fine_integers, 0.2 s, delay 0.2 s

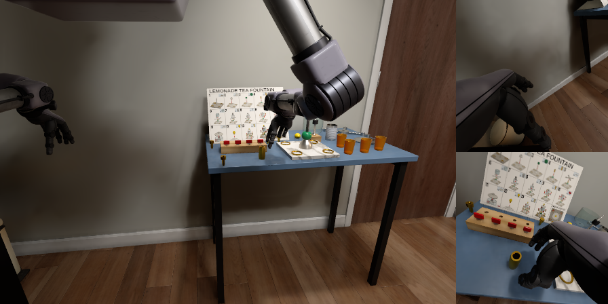R 423 -414 76, 7 27 -96, 97 -25 0, 60, tips 15 9 124, 24 84 125, 5 84 125, -11 40 66, -27 38 59. L 346 344 125, 0 0 -100, -100 0 0, 96, tips 15 12 123, 26 -105 124, 5 -106 125, -16 -106 122, -40 -102 103. Base. Camera -473 -143 361, 94 -10 -33, -11 -99 -1
42340,-41448,7584,-23383,-18047,-3296,6004,1495,889,12444,2386,8392,12528,500,8392,12496,-1129,3996,6613,-2707,3773,5948,34565,34373,12480,22213,-22215,2,9600,1501,1197,12309,2592,-10542,12444,500,-10618,12530,-1612,-10633,12168,-3972,-10202,10319,0,0,0

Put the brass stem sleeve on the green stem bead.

43213,-38786,5896,-23383,-18046,-3297,4802,1501,1596,12446,2359,7707,12528,500,7765,12501,-1133,3996,6623,-2712,3775,5932,34565,34375,12516,22211,-22222,7,9600,1500,1194,12310,2592,-10540,12445,500,-10616,12531,-1611,-10633,12168,-3972,-10201,10319,3,3,0
